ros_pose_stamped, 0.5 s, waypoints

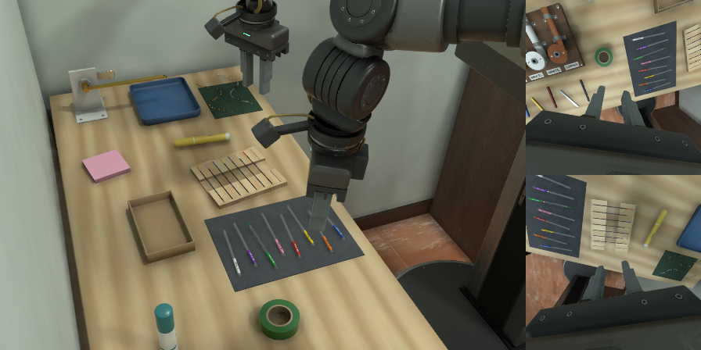R 557 -193 203, -2 -2 -100, 47 -88 1, 30. L 602 171 211, 4 -6 -100, -48 -88 4, 30. Camera 879 660 721, -29 -72 -63, -93 36 2
right_pose: {position: {x: 0.5568, y: -0.1928, z: 0.2032}, orientation: {x: 0.970, y: 0.244, z: -0.011, w: 0.008}}
right_gripper: {position: 0.0303}
left_pose: {position: {x: 0.6019, y: 0.1712, z: 0.2111}, orientation: {x: 0.969, y: -0.245, z: 0.027, w: 0.026}}
left_gripper: {position: 0.0304}

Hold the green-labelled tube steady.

right_pose: {position: {x: 0.5920, y: -0.1110, z: 0.1532}, orientation: {x: 0.878, y: 0.478, z: -0.019, w: 0.017}}
left_pose: {position: {x: 0.6113, y: 0.1206, z: 0.1433}, orientation: {x: 0.879, y: -0.471, z: 0.053, w: 0.047}}
